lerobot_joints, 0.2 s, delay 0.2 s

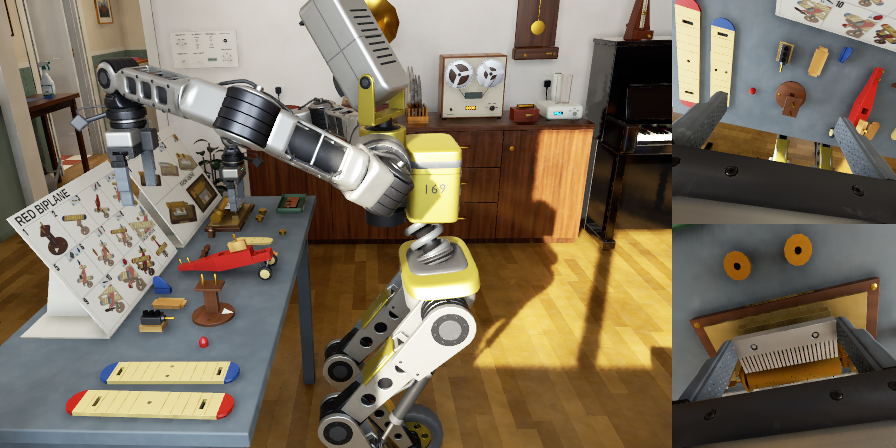R joints 94 64 -103 82 -87 81 -162, 475 -416 58, 0 0 -100, 2 100 0, 99. L joints 128 30 -115 68 -59 99 -147, 511 214 306, 0 0 -100, 0 -100 0, 110. Torso joints 310. Base. Camera 98 1184 612, 4 -93 -37, -100 -3 -3
{"right_j1.pos": 94.0, "right_j2.pos": 64.2, "right_j3.pos": -102.8, "right_j4.pos": 81.9, "right_j5.pos": -86.9, "right_j6.pos": 81.1, "right_j7.pos": -161.6, "right_grip.pos": 90, "left_j1.pos": 127.8, "left_j2.pos": 30.2, "left_j3.pos": -114.6, "left_j4.pos": 68.4, "left_j5.pos": -58.9, "left_j6.pos": 98.6, "left_j7.pos": -146.5, "left_grip.pos": 100, "t1.pos": 310.5, "forward.pos": 0.0, "left.pos": 0.0, "turn_left.pos": 0.0}

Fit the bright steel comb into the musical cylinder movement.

{"right_j1.pos": 92.0, "right_j2.pos": 63.6, "right_j3.pos": -103.1, "right_j4.pos": 80.9, "right_j5.pos": -87.2, "right_j6.pos": 79.0, "right_j7.pos": -162.0, "right_grip.pos": 73, "left_j1.pos": 127.6, "left_j2.pos": 29.8, "left_j3.pos": -114.6, "left_j4.pos": 67.8, "left_j5.pos": -58.9, "left_j6.pos": 98.7, "left_j7.pos": -146.7, "left_grip.pos": 100, "t1.pos": 310.2, "forward.pos": -0.2, "left.pos": 0.0, "turn_left.pos": 0.0}
